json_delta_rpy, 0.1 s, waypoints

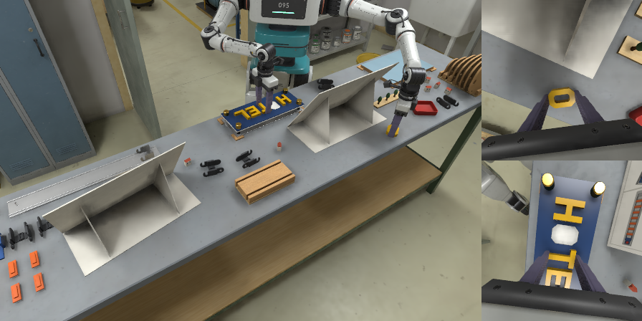R 505 -39 51, 0 0 -100, 76 65 0, 63. L 536 525 17, 0 0 -100, -95 30 0, 63. Base. Camera 1714 61 940, -69 -12 -71, -16 99 -1

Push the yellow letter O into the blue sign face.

{"right": {"position": {"x": 0.3, "y": -0.1, "z": -0.2}, "rotation": {"roll": 0.0, "pitch": 0.2, "yaw": -0.7}, "grip": 0.40}, "left": {"position": {"x": 0.0, "y": 0.0, "z": 6.0}, "rotation": {"roll": 0.1, "pitch": -0.1, "yaw": -0.2}, "grip": 0.40}, "base": {"forward": 0.0, "left": 0.1, "turn_left": 0.0}}
